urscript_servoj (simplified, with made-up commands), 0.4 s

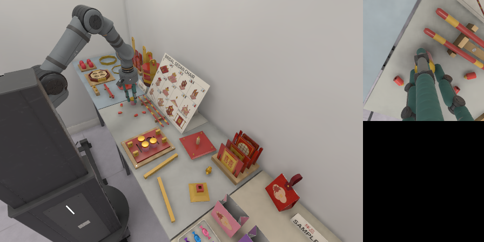R joints 47 24 47 102 -9 35 -64, 294 -477 790, 0 0 -100, -27 -96 0, 33. Torso joints 721. Base. Camera -609 -165 1505, 56 -44 -70, -58 -81 5
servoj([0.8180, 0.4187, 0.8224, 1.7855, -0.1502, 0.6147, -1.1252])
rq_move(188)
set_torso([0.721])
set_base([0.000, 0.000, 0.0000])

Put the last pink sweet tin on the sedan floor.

servoj([0.8343, 0.4649, 0.7299, 1.8655, -0.1546, 0.6295, -1.1082])
rq_move(194)
